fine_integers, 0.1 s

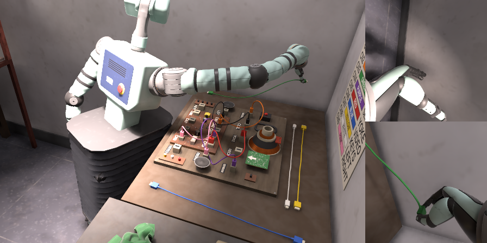R 727 -444 978, 32 -38 -87, 76 65 0, 9, tips 13 24 104, 13 54 106, 6 38 54. L 53 303 536, 94 1 34, -27 -61 75, 81, tips 13 10 103, 18 -89 104, 3 -90 105. Base. Camera -593 -1050 1613, 56 61 -56, 76 -65 4
72672,-44393,97796,11148,24130,-2965,896,1267,2398,10426,1336,5357,10555,578,3752,5367,5281,30290,53642,13217,6609,19015,8060,1270,1037,10330,1781,-8910,10424,344,-8960,10523,0,0,0

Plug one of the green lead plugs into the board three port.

69789,-42592,101641,9866,25628,-2077,0,1367,3799,10026,1536,3957,10055,577,3754,5354,5295,30280,53640,13220,6614,19011,8060,1267,1025,10334,1784,-8896,10429,343,-8945,10527,2,4,1
